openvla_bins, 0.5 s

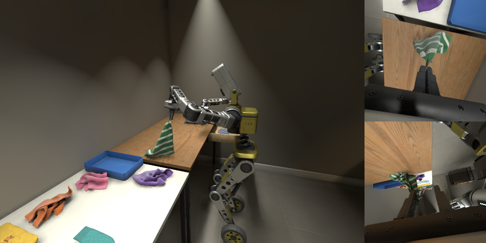R 183 -50 1486, -28 73 -63, 94 7 -33, 39. L -84 -25 1126, -15 93 33, -90 -26 34, 3. Base. Camera 1430, -3 -96 -29

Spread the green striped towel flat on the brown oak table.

128 128 128 128 128 128 91 120 61 110 141 131 147 0 128 128 128
